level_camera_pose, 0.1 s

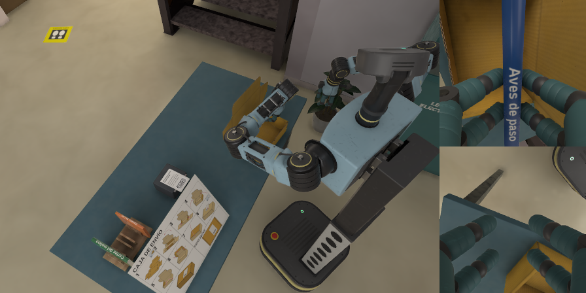R 452 1140 986, -7 99 8, -10 7 -99, 28, tips 19 -22 131, 19 22 131, -19 22 131, -19 -21 131. L 172 1118 886, -27 94 20, -75 -34 57, 8, tips 18 12 130, 19 -12 131, -19 -13 131, -19 12 130. Base. Camera 2121, -3 84 54, 100 4 0
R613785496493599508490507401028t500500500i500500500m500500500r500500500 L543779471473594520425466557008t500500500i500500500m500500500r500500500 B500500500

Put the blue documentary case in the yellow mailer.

R613785497493599508490507401028t500500499 L543780472473594521425465556000t500487495i501523488m501522489r501480490
